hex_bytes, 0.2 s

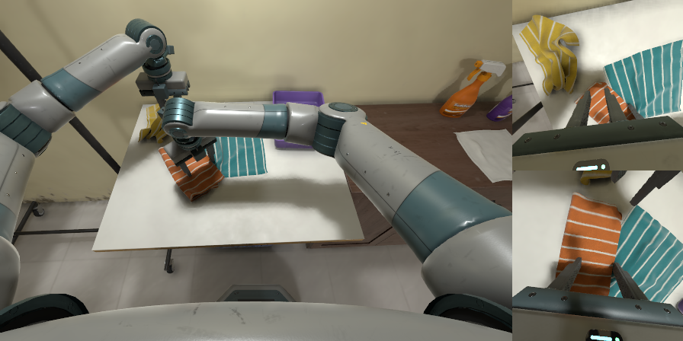R -181 597 421, -7 97 21, 77 -8 63, 77. L -253 528 542, 2 100 -4, 100 -2 1, 34. Base. Head 0 56. Camera 1446, 0 83 56, 100 0 0

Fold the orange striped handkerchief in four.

8008008008008008006537B677D7D280D878968BCE800800800800800
